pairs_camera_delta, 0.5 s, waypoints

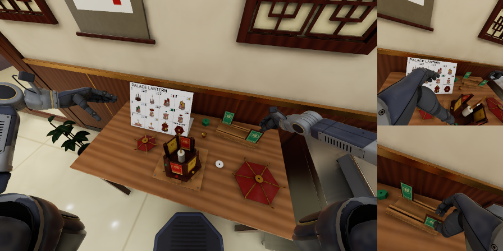R 386 10 696, -29 51 81, 43 -69 58, 18, tips 15 31 124, 23 63 125, 7 64 126, -10 40 66, -22 39 59. L -319 -71 513, 78 48 40, -15 76 -63, 96, tips 15 12 123, 21 -106 124, 4 -106 125, -13 -107 122, -28 -104 102. Base. Camera 740, 0 -64 -77

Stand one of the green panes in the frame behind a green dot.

R: position x=+8 y=+7 z=+15 rotation rx=+0.2 ry=+0.4 rz=+0.1 grip=+1 middle middle_x=+0 middle_y=+0 middle_z=+0 ring ring_x=+0 ring_y=+0 ring_z=+0 little little_x=+0 little_y=+0 little_z=+0 | L: position x=-1 y=+0 z=+0 rotation rx=-0.4 ry=+0.0 rz=+0.0 | base forward=-1 left=+0 turn_left=+0.0
